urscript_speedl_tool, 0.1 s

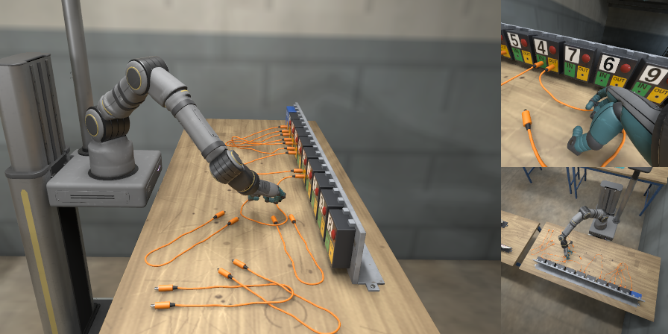R 57 526 980, -2 82 57, 100 3 -2, 23, tips 14 15 90, 13 64 91, 6 37 62. Base. Camera 1422, 1 40 92, 100 -3 0

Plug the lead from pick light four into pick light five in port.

speedl(in_tool([0.070, -0.028, -0.034, -0.30, 0.02, 0.43]), a=5)
rq_move(183)
set_thumb([0.000, 0.000, 0.000])
set_index([0.000, 0.000, 0.000])
set_middle([0.000, 0.000, 0.000])
set_base([0.000, 0.000, 0.00])
